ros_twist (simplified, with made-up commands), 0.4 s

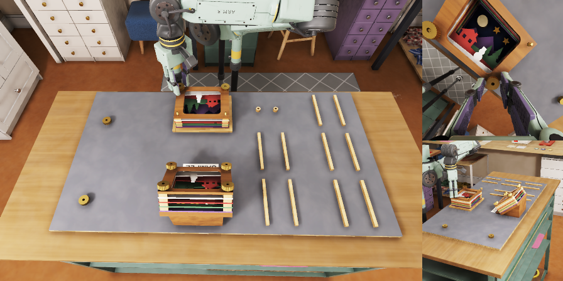R 441 -144 957, 0 0 -100, 48 -88 0, 32. Base. Camera 997 -160 1508, -52 10 -85, 22 98 -2

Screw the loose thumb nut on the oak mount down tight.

twist: {linear: {x: -0.001, y: 0.002, z: 0.001}, angular: {x: 0.00, y: 0.00, z: 0.57}}
gripper: {position: 0.015}
cmd_vel: {linear: {x: 0.000, y: 0.000}, angular: {z: 0.000}}
